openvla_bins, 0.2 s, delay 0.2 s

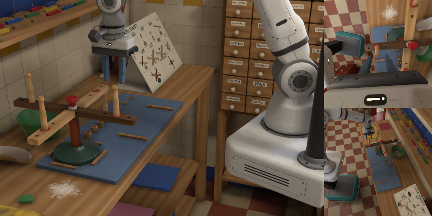R -137 -87 1258, 0 91 42, -93 -15 33, 38. Base. Camera 1539, -1 -91 -41

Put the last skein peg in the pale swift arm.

121 124 158 128 128 128 89 128 128 128
